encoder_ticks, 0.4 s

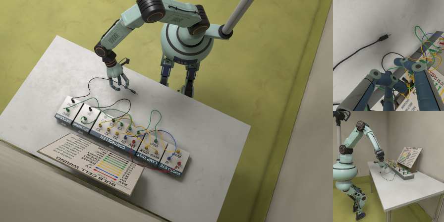R joints 63 39 104 51 57 -117, 306 -352 90, 43 38 -82, 84 16 52, 33, tips 0 28 103, 20 11 147, -20 12 147. Torso joints 269. Base. Camera 889 -211 1531, -31 8 -95, -9 99 11
2769,2491,3235,2632,2702,711,33,0,28,103,20,11,147,-20,12,147,269,0,0,2048

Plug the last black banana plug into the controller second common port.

2746,2488,3246,2592,2708,546,33,0,28,102,20,11,147,-20,12,147,269,0,0,2048
